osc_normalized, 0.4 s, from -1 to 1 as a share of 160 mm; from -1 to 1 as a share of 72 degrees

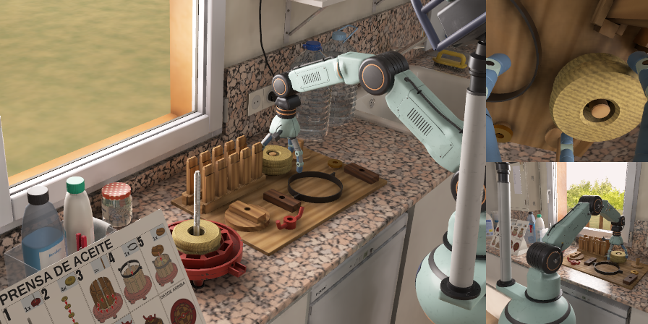R 629 -62 72, 0 0 -100, 98 -20 0, 140, tips 0 -75 146, 69 40 146, -69 39 146. Base. Camera -508 1570 1060, 55 -70 -45, -77 -64 4

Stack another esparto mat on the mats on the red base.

[0.000, 0.000, 0.000, 0.000, 0.000, 0.000, -0.82, 0.000, 0.027, 0.004, -0.018, -0.016, 0.001, 0.019, -0.011, 0.001, 0.000, 0.000, 0.000]
